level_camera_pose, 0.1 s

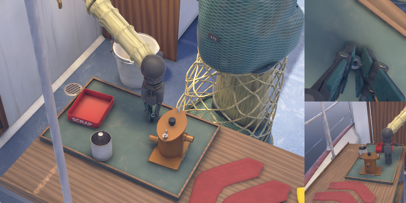R 20 1381 1304, 1 100 0, 98 -1 -19, 13. Camera 2259, 1 71 70, 100 -1 0
R505845576501600500598499481013

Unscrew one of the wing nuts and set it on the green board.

R505848576501600500598499482000
